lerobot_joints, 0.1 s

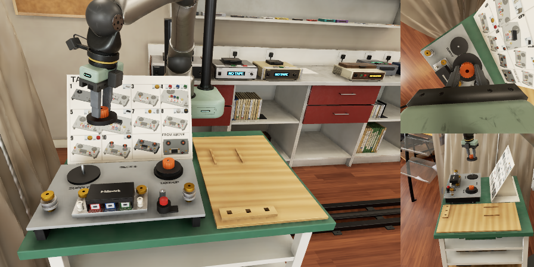R joints -3 39 -40 77 15 71 81, 576 -248 247, -8 -16 -98, -90 43 0, 33. Torso joints 577. Base. Camera 1234 -108 509, -88 17 -45, 16 99 5
{"j1.pos": -3.4, "j2.pos": 39.3, "j3.pos": -40.2, "j4.pos": 77.2, "j5.pos": 14.9, "j6.pos": 70.9, "j7.pos": 80.9, "grip.pos": 30, "t1.pos": 576.8, "forward.pos": 0.0, "left.pos": 0.0, "turn_left.pos": 0.0}

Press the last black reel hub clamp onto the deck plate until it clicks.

{"j1.pos": 2.8, "j2.pos": 44.8, "j3.pos": -38.4, "j4.pos": 70.4, "j5.pos": 16.9, "j6.pos": 71.1, "j7.pos": 77.4, "grip.pos": 20, "t1.pos": 576.8, "forward.pos": 0.0, "left.pos": 0.0, "turn_left.pos": 0.0}
